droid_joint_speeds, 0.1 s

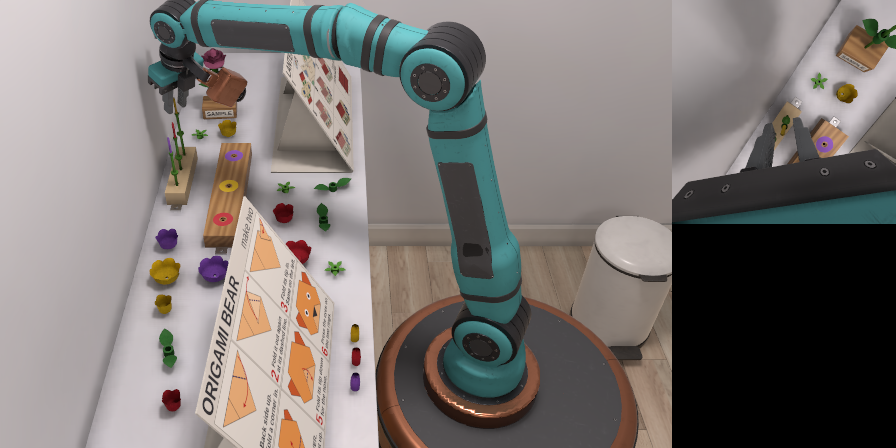R joints 21 12 87 -4 66 -163, 777 -297 169, 21 -16 -97, -61 -79 0, 26. Base. Camera 297 1019 1048, 7 -74 -67, -100 -10 0

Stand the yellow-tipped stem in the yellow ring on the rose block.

[0.00, 0.00, 0.00, 0.00, 0.00, 0.00, 0.76, 0.000, 0.000, 0.00]
